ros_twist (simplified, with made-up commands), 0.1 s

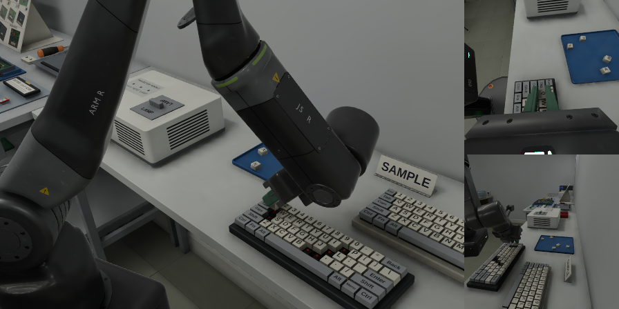R 382 -219 65, 22 63 -74, 95 -33 0, 14. Camera -225 -534 573, 72 46 -52, 49 -87 -10

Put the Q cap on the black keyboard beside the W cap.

twist: {linear: {x: 0.006, y: 0.005, z: -0.035}, angular: {x: 0.00, y: 0.00, z: 0.00}}
gripper: {position: 0.000}
